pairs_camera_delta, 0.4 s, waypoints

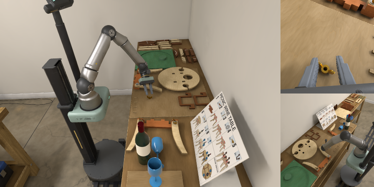R 70 -4 1399, 22 96 -16, -91 15 -39, 32. Base. Camera 929, -8 -78 -62

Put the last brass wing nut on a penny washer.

position x=+1 y=+5 z=+2 rotation rx=+13.2 ry=-35.1 rz=+1.6 | base forward=+0 left=+0 turn_left=+0.0
